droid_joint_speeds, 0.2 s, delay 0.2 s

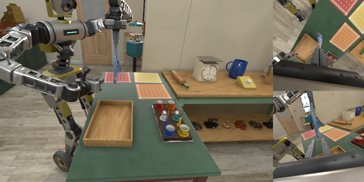R joints 71 58 -95 85 -8 67 -111, 432 -145 227, -13 98 -13, 99 13 2, 21. L joints 111 23 -83 95 111 -103 -141, 401 56 387, 0 0 -100, 59 81 0, 2. Torso joints 428. Base. Camera 909 -700 543, -38 80 -46, 89 45 4

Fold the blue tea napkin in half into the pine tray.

[0.00, 0.05, 0.00, 0.05, 0.01, -0.04, 0.06, 0.81, -0.05, -0.04, 0.08, -0.01, -0.04, -0.06, -0.46, 1.00, 0.000, 0.000, 0.000, 0.00]
